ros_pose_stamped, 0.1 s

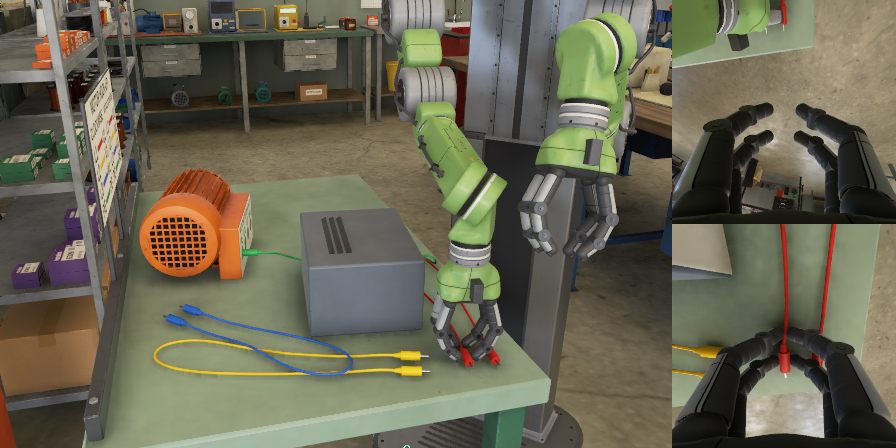R 447 114 15, 1 1 -100, -63 77 0, 2, tips 19 -7 146, 18 11 146, -18 14 147, -18 -14 146. L 478 247 230, 36 4 -93, -58 80 -18, 24, tips 18 20 146, 18 -20 146, -18 -20 147, -18 20 147. Base. Camera 1248 420 558, -77 -52 -37, -56 83 -1
right_pose: {position: {x: 0.4473, y: 0.1139, z: 0.0146}, orientation: {x: -0.336, y: 0.942, z: 0.001, w: 0.004}}
right_gripper: {position: 0.0021}
right_thumb: {thumb_x: 0.0186, thumb_y: -0.0074, thumb_z: 0.1464}
right_index: {index_x: 0.0184, index_y: 0.0107, index_z: 0.1463}
right_middle: {middle_x: -0.0184, middle_y: 0.0144, middle_z: 0.1465}
right_ring: {ring_x: -0.0184, ring_y: -0.0139, ring_z: 0.1461}
left_pose: {position: {x: 0.4778, y: 0.2474, z: 0.2302}, orientation: {x: -0.317, y: 0.930, z: -0.038, w: 0.179}}
left_gripper: {position: 0.0240}
left_thumb: {thumb_x: 0.0185, thumb_y: 0.0202, thumb_z: 0.1464}
left_index: {index_x: 0.0184, index_y: -0.0198, index_z: 0.1464}
left_middle: {middle_x: -0.0184, middle_y: -0.0202, middle_z: 0.1467}
left_ring: {ring_x: -0.0184, ring_y: 0.0203, ring_z: 0.1466}
base: {forward: 0.0000, left: 0.0000, turn_left: 0.000}

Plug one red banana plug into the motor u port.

right_pose: {position: {x: 0.4448, y: 0.1126, z: 0.0101}, orientation: {x: -0.335, y: 0.942, z: 0.002, w: 0.002}}
right_gripper: {position: 0.0000}
right_thumb: {thumb_x: 0.0186, thumb_y: -0.0034, thumb_z: 0.1464}
right_index: {index_x: 0.0184, index_y: 0.0074, index_z: 0.1462}
right_middle: {middle_x: -0.0184, middle_y: 0.0150, middle_z: 0.1467}
right_ring: {ring_x: -0.0184, ring_y: -0.0149, ring_z: 0.1461}
left_pose: {position: {x: 0.4781, y: 0.2477, z: 0.2301}, orientation: {x: -0.317, y: 0.931, z: -0.038, w: 0.179}}
left_gripper: {position: 0.0241}
left_thumb: {thumb_x: 0.0189, thumb_y: 0.0204, thumb_z: 0.1462}
left_index: {index_x: 0.0184, index_y: -0.0198, index_z: 0.1470}
left_middle: {middle_x: -0.0184, middle_y: -0.0201, middle_z: 0.1468}
left_ring: {ring_x: -0.0184, ring_y: 0.0200, ring_z: 0.1465}
base: {forward: -0.0001, left: 0.0000, turn_left: 0.000}
